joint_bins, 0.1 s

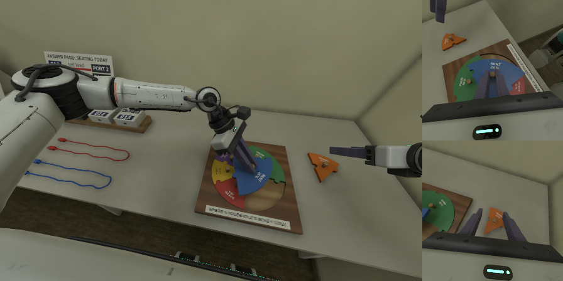R joints -38 91 31 124 -116 46 35, 503 -367 926, 67 12 -73, 18 -98 0, 60. L joints 91 24 -102 94 -59 50 -52, 414 -74 890, -19 -60 -77, -95 30 0, 17. Torso joints 323. Base. Head 10 48. Camera 148 14 1290, 66 12 -74, 18 -98 0

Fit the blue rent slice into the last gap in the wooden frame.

128 128 128 128 128 128 128 120 126 116 129 117 133 136 115 0 128 128 128 128 128 128
